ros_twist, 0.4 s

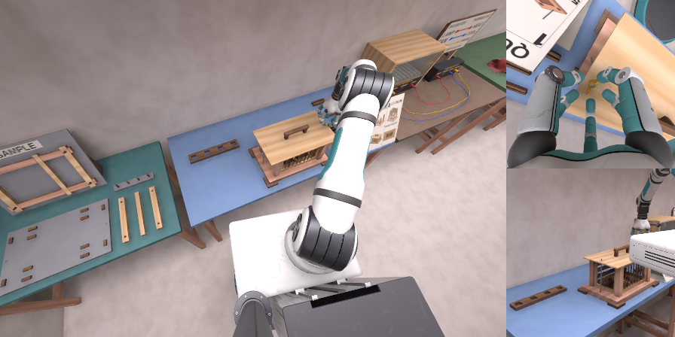R 648 -349 241, 0 0 -100, 19 98 0, 42, tips 0 -29 147, 28 -8 147, 17 23 147, -17 24 147, -28 -9 147. Base. Camera 7 172 1004, 49 -10 -87, -19 -98 0

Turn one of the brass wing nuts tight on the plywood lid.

twist: {linear: {x: 0.001, y: -0.001, z: -0.001}, angular: {x: 0.01, y: 0.00, z: 0.18}}
gripper: {position: 0.043}
thumb: {thumb_x: 0.000, thumb_y: 0.000, thumb_z: 0.000}
index: {index_x: 0.000, index_y: 0.000, index_z: 0.000}
middle: {middle_x: 0.000, middle_y: 0.000, middle_z: 0.000}
ring: {ring_x: 0.000, ring_y: 0.000, ring_z: 0.000}
little: {little_x: 0.000, little_y: 0.000, little_z: 0.000}
cmd_vel: {linear: {x: 0.000, y: 0.000}, angular: {z: 0.000}}
